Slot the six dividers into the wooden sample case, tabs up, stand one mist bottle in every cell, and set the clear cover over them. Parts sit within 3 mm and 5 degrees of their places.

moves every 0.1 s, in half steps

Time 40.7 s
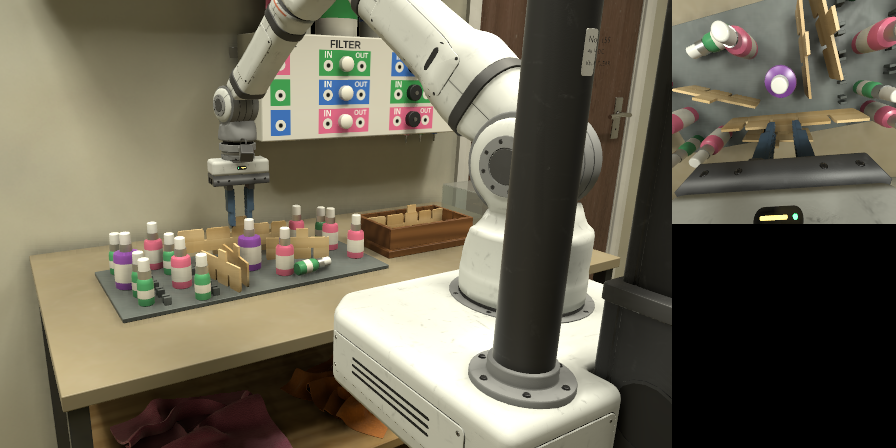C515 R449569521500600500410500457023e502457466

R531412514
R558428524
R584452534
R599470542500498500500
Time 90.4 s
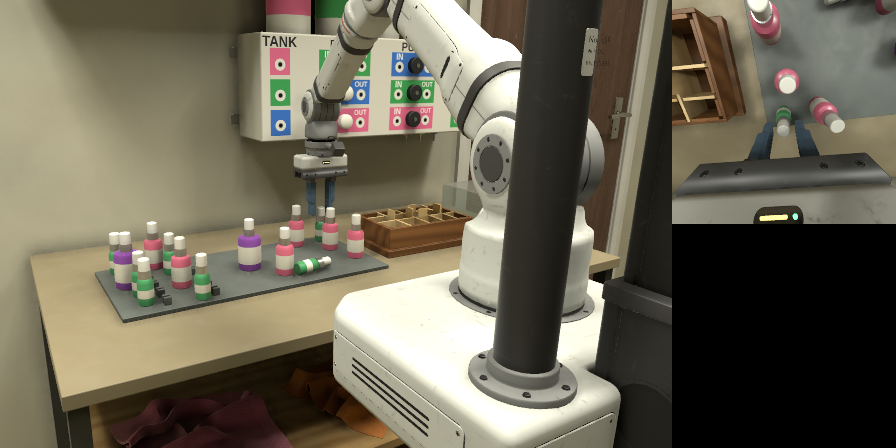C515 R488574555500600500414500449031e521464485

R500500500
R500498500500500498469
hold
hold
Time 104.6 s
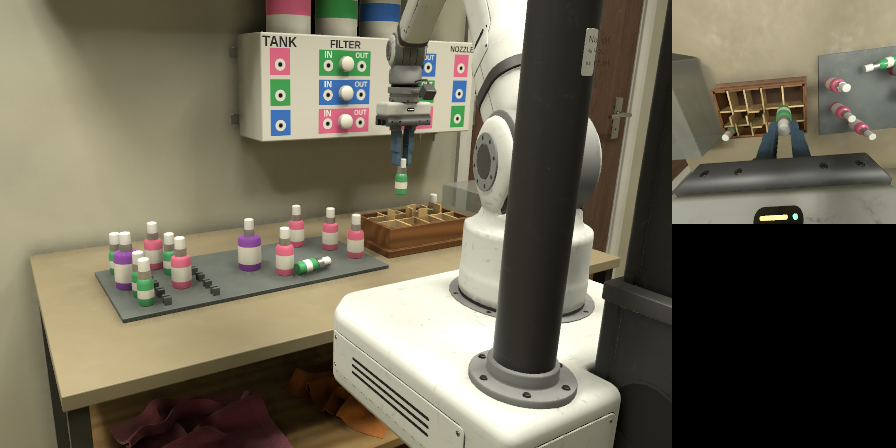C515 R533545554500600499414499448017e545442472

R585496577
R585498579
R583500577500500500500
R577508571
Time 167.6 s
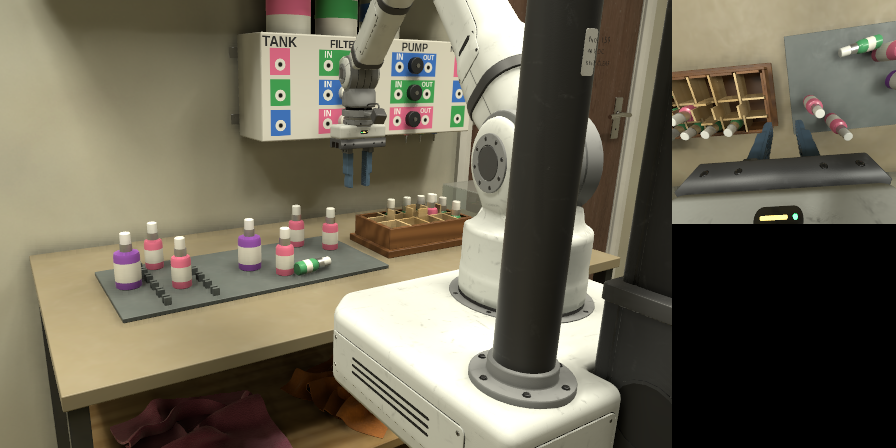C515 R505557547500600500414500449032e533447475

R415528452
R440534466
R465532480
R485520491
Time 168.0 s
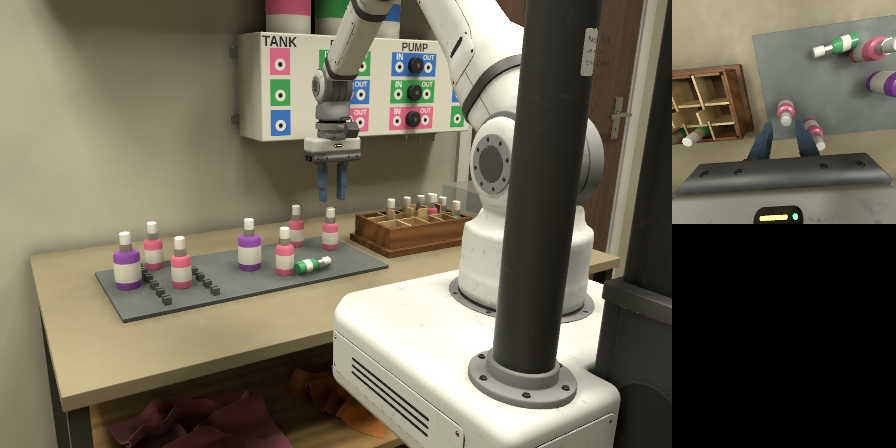C515 R494563541500600499414500449032e526449473

hold
R500500500
hold
hold
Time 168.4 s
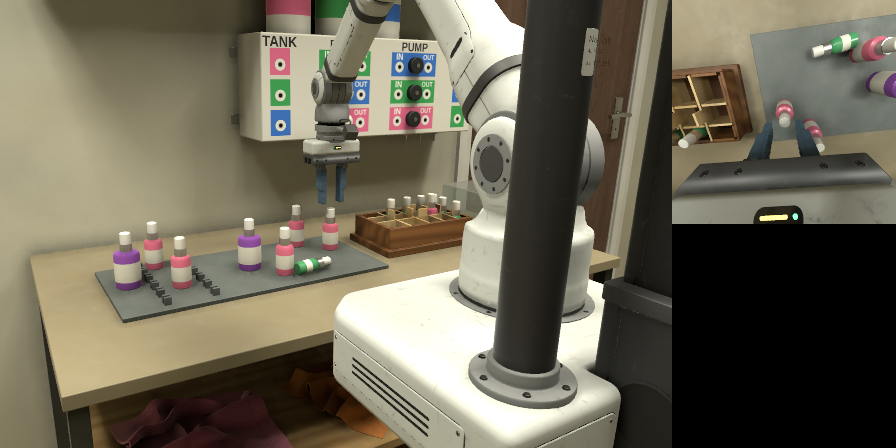C515 R494564541500600499414500449032e525449474

hold
hold
R500516500502500500500
R498532500
R498538500
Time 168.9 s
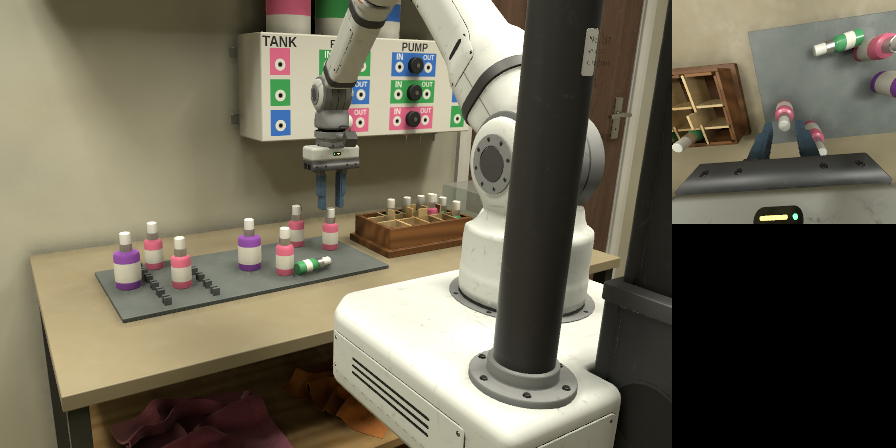C515 R494568541500600500414500449032e525450475

R500530500
R502516500
hold
R500502500
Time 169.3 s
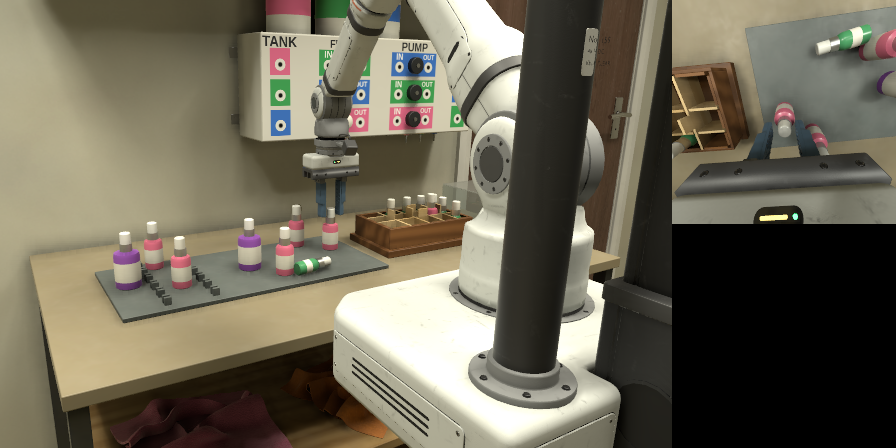C515 R494571541500600500414500449032e524452476

R500500500500500500468
hold
hold
hold
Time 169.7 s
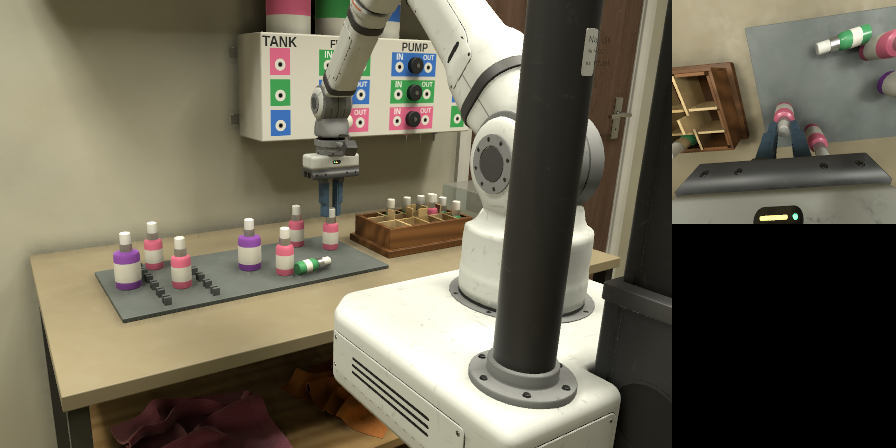C515 R494571541500600500414500449017e524452476

hold
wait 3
R500478500
R502456500
R514434503
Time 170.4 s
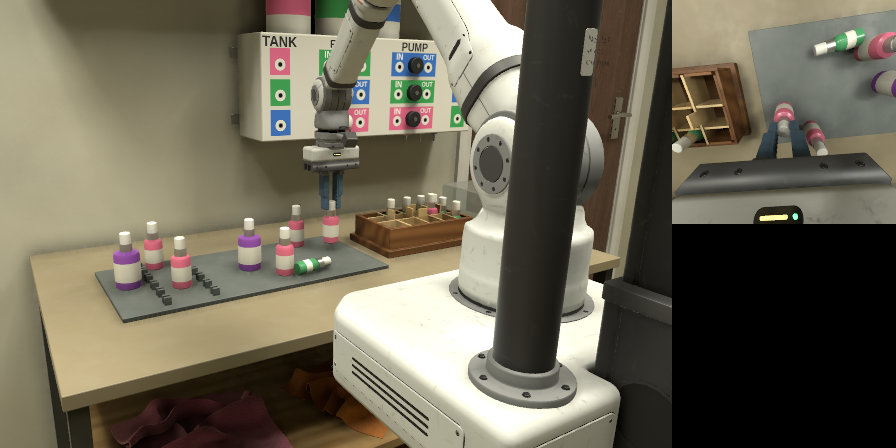C515 R494565541500600500414500449017e525450475

R531424510
R553426519
R576436525
R590452530
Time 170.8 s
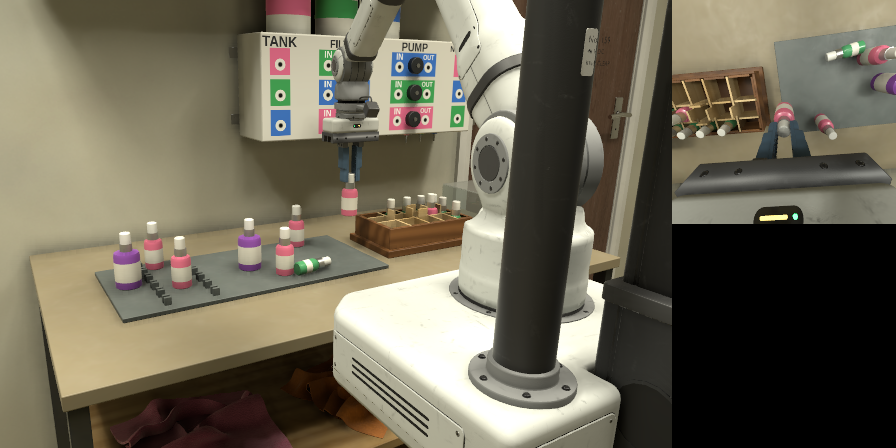C515 R506551545500600500414500449017e532444471

R596464534
R598472534
R600474533
R601476535
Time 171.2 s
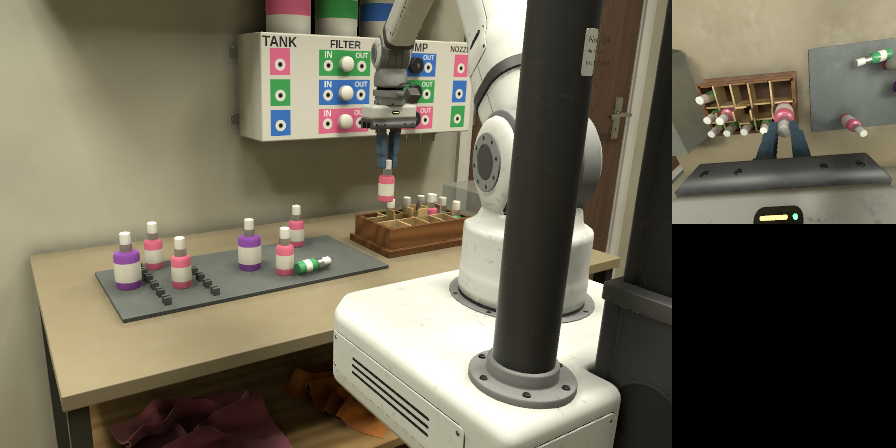C515 R526546553500600500414500449017e541443472

R600476533
R601476535
R600480533498500498500
R594490532
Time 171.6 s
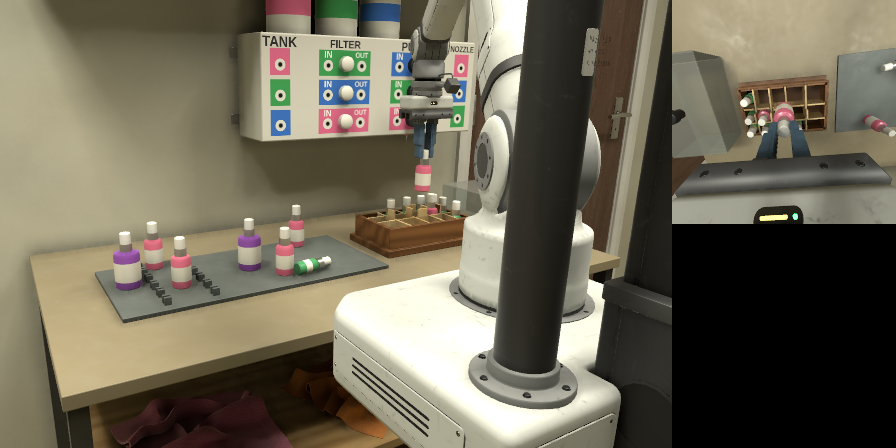C515 R547541560500600499414500448017e550444475

R582502529
R559512520
R535518512
R514512505
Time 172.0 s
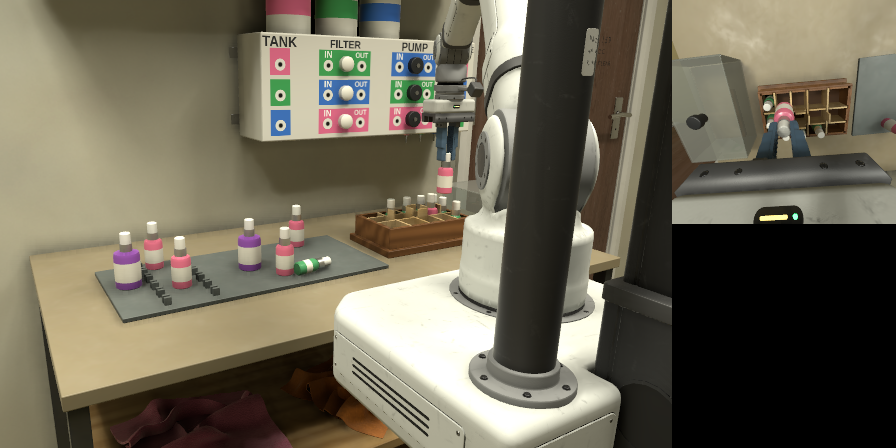C515 R557544564500600499414500449017e556448478

R504504502
hold
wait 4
R500518500
R500538500502500500500
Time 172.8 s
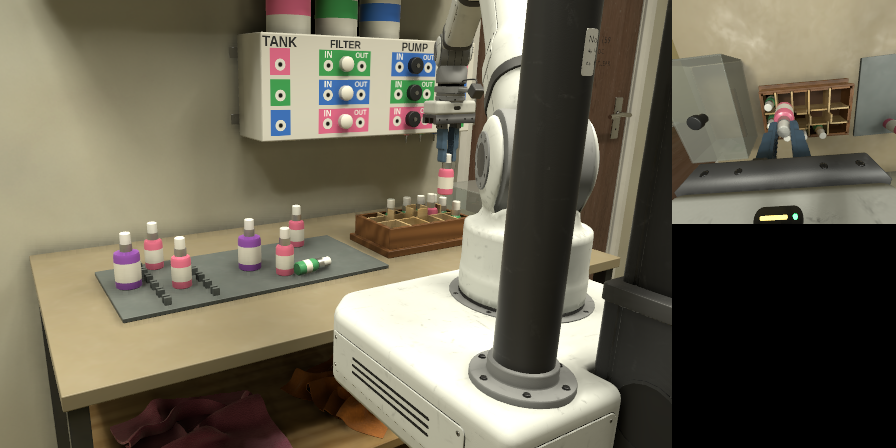C515 R558545564500600500414500449017e556448479

R500548500
R500542500
R500534498
R500528500
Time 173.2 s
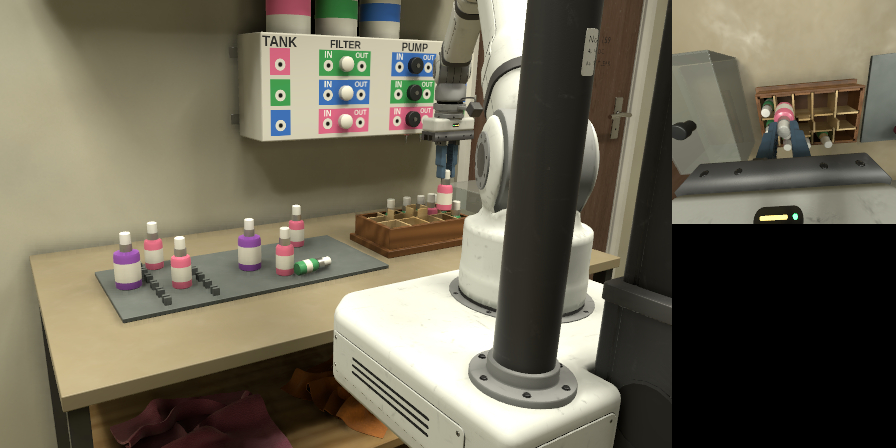C515 R558554564501600500414501449017e556451482

R500524500
R500524500
R500526500
R500526498
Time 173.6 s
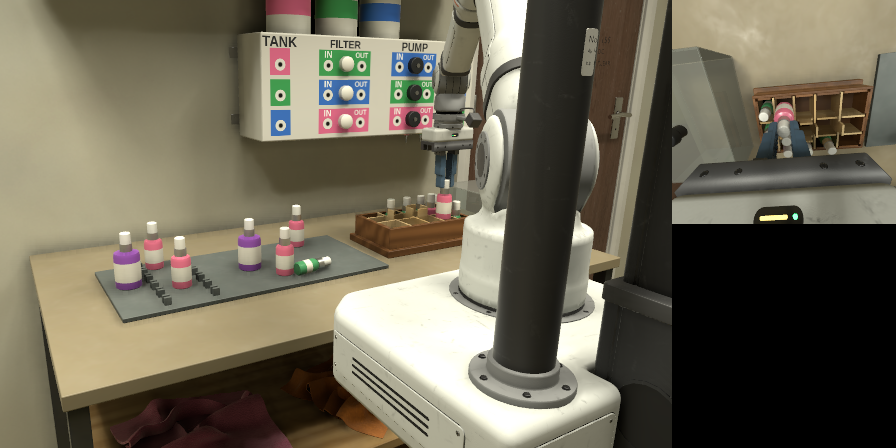C515 R558559564501600500414501449017e556453484

R500526498
R500528500
R500530500
R500528500
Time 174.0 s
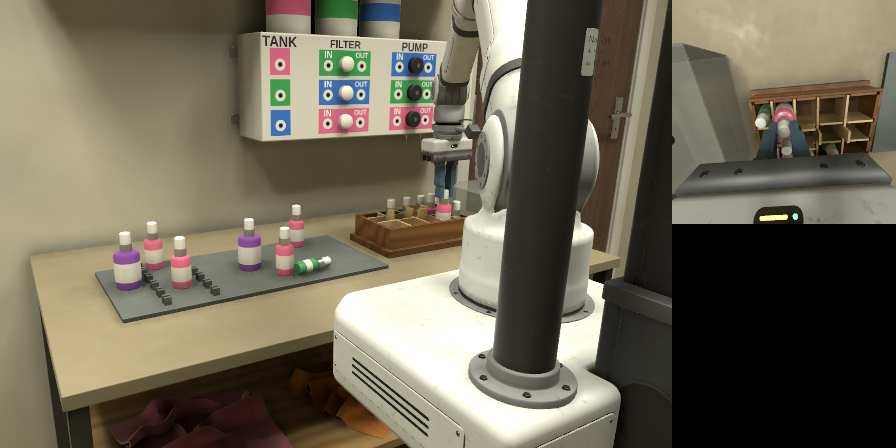C515 R558565564501600500414501449017e556456486

R500522500
R500516500
R500510500
hold
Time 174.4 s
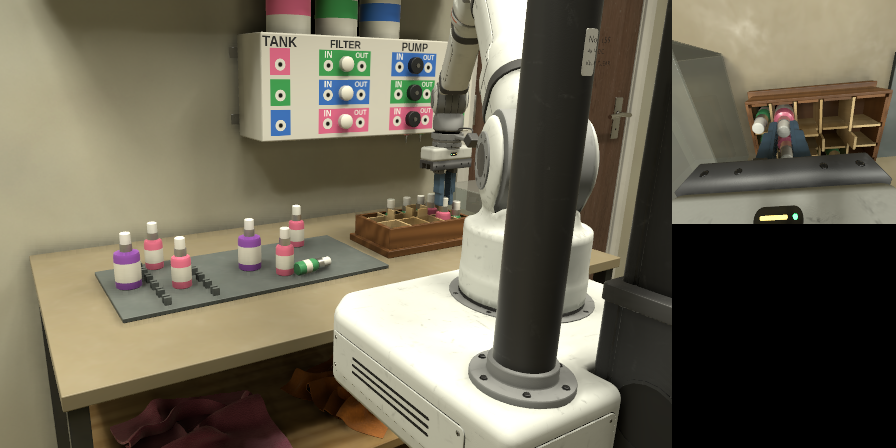C515 R557569564501600500414501449017e556457487

hold
R500500500500500500510
R500500500500500500508
hold
hold
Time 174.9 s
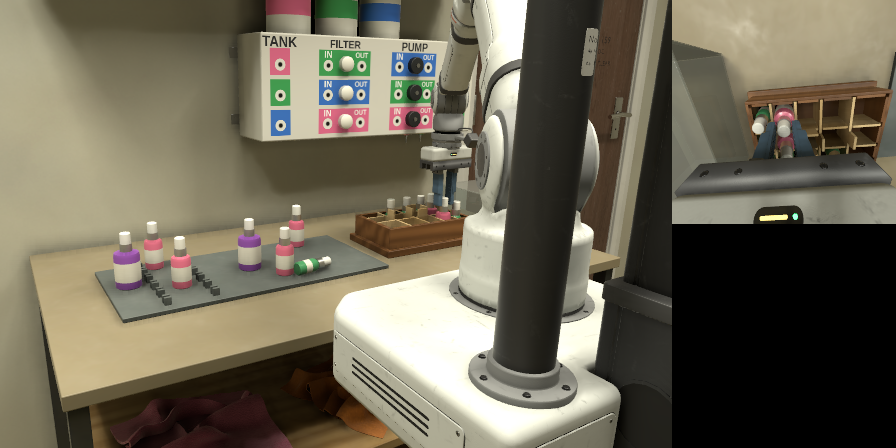C515 R557569564501600500414501449026e556457487

hold
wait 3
R500478500
R498454498500500500507
R486436497
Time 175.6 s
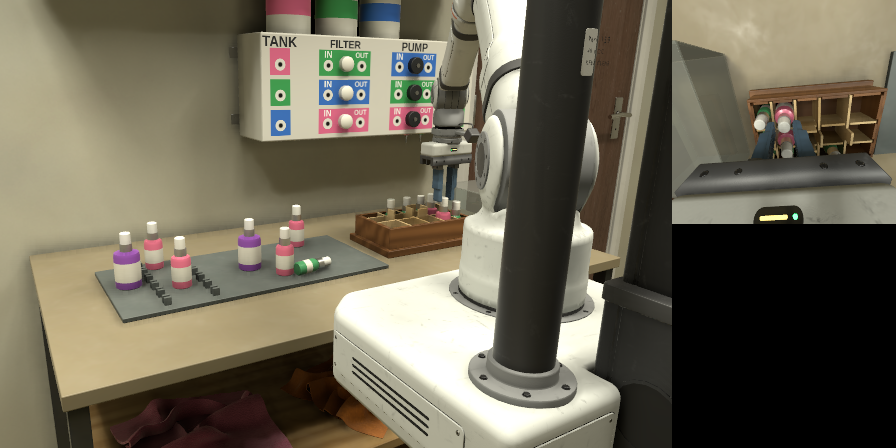C515 R557565564501600500414501449027e556455485

R467434492
R437444486
R412460480
R394482477
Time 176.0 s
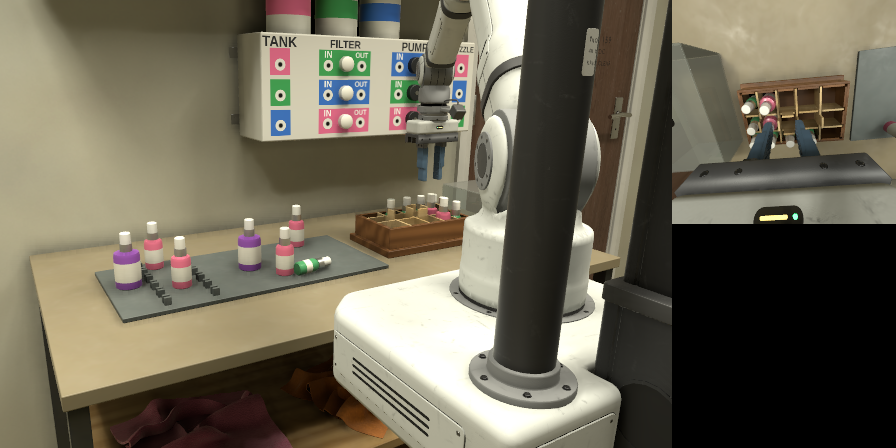C515 R546554561501600500414501449032e551449480

R390498477
R388506477
R388508475500500502500
R388508475
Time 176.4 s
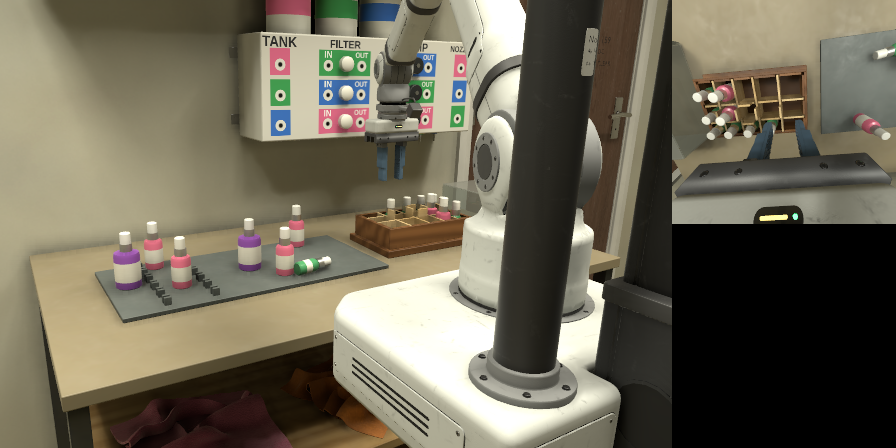C515 R523554556501600500414501449032e540448478

R390508475
R388506475
R388506475
R390508475
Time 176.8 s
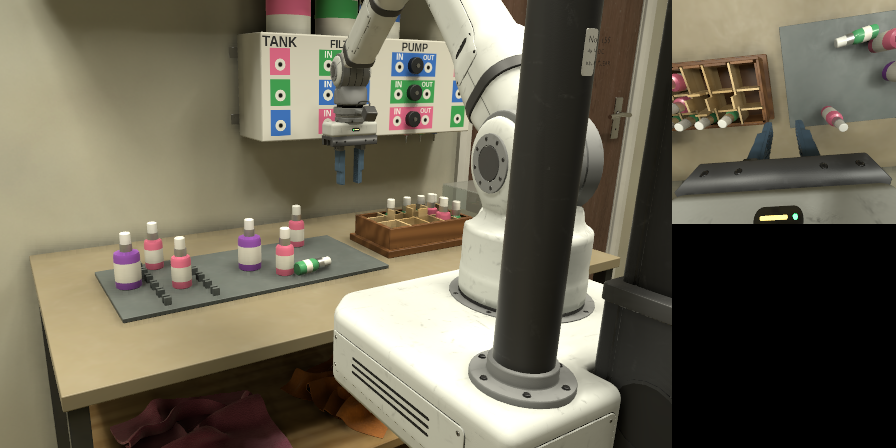C515 R501555551500600500414500449032e529450476

R392514477
R398522479
R411528482
R437532486
